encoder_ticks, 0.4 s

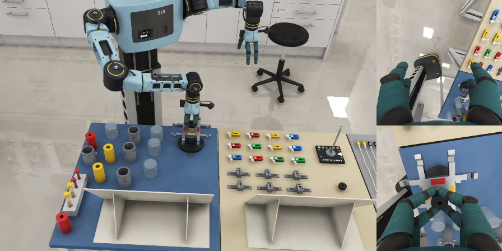R joints 71 9 -92 82 72 -82 110, 443 28 129, 0 0 -100, 80 -60 0, 2, tips 19 -13 130, 19 5 129, -19 12 131, -19 -6 128. L joints 127 108 -114 134 -90 106 13, 303 390 305, 0 0 -100, 96 -26 0, 112, tips 19 66 131, 19 -66 131, -19 -66 131, -19 66 131. Torso joints 801. Base. Camera 1479 -557 1226, -64 35 -68, 46 89 2
2856,2156,1002,2977,2865,1110,3303,2,19,-13,130,19,5,129,-19,12,131,-19,-6,128,3488,3274,755,3575,1029,3249,2201,112,19,66,131,19,-66,131,-19,-66,131,-19,66,131,801,0,0,2048

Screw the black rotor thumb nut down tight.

2857,2156,1005,2976,2867,1107,3311,31,19,-18,131,19,29,132,-19,20,131,-19,-28,132,3487,3272,754,3575,1030,3248,2203,112,19,66,131,19,-66,131,-19,-66,131,-19,66,131,801,0,0,2048
